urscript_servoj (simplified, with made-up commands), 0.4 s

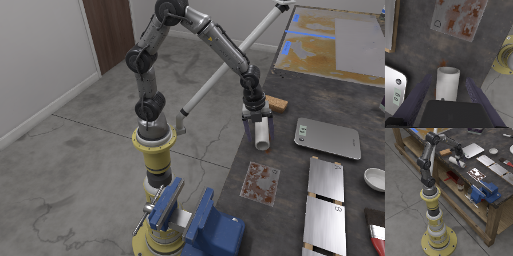R joints -53 -3 29 107 3 30 83, 236 324 53, 15 25 -96, -51 -81 -29, 66. Camera 758 -152 663, -70 29 -65, 38 92 0
servoj([-0.9275, -0.0455, 0.5018, 1.8610, 0.0485, 0.5313, 1.4566])
rq_move(46)

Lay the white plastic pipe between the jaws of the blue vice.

servoj([-0.9270, -0.0025, 0.5393, 1.8540, 0.0572, 0.4553, 1.4460])
